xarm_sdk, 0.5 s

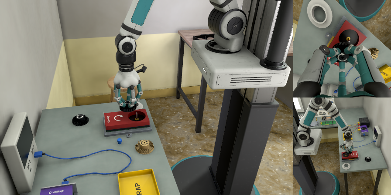R 461 79 116, 1 0 -100, 20 98 0, 28, tips 0 -21 146, 22 -7 146, 14 19 146, -13 18 146, -21 -6 147. Base. Camera 448 994 686, -6 -85 -52, -100 7 0
arm.set_servo_cartesian([460.7, 78.6, 115.8, 179.9, 0.3, 168.2])
arm.set_gripper_position(153)
arm.move_thumb(0.0, -21.1, 146.2)
arm.move_index(22.2, -7.5, 146.3)
arm.move_middle(13.5, 18.6, 146.0)
arm.move_ring(-13.2, 18.2, 146.3)
arm.move_little(-20.7, -6.3, 146.6)
base.move(0.0, 0.0, 0.0)

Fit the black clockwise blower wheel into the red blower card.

arm.set_servo_cartesian([424.4, 79.3, 93.3, 180.0, 0.0, 168.2])
arm.set_gripper_position(73)
arm.move_thumb(0.0, -9.2, 140.1)
arm.move_index(4.9, -1.6, 137.4)
arm.move_middle(3.3, 4.8, 137.1)
arm.move_ring(-1.4, 4.2, 136.4)
arm.move_little(-1.8, -2.1, 136.6)
